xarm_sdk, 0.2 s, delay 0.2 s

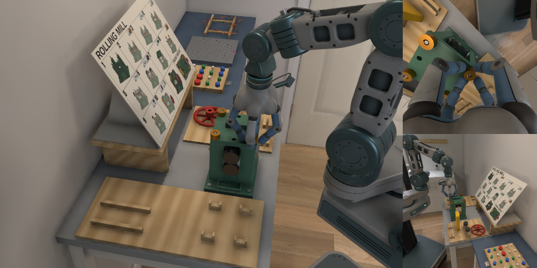R 358 215 173, 0 0 -100, -59 81 0, 30, tips 0 -24 158, 24 0 157, 0 25 157, -24 0 157. Base. Camera -187 835 849, 60 -49 -63, -63 -77 0
arm.set_servo_cartesian([357.9, 215.0, 173.1, 180.0, 0.1, -143.9])
arm.set_gripper_position(160)
arm.move_thumb(0.0, -24.3, 157.7)
arm.move_index(24.1, 0.0, 157.4)
arm.move_middle(0.0, 24.8, 157.2)
arm.move_ring(-24.0, 0.0, 157.0)
base.move(0.0, 0.0, 0.0)

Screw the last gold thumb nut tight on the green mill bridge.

arm.set_servo_cartesian([358.0, 215.0, 172.7, 179.9, -0.1, -91.2])
arm.set_gripper_position(104)
arm.move_thumb(0.0, -18.3, 157.7)
arm.move_index(19.1, 0.0, 157.4)
arm.move_middle(0.0, 20.8, 157.2)
arm.move_ring(-20.0, 0.0, 157.0)
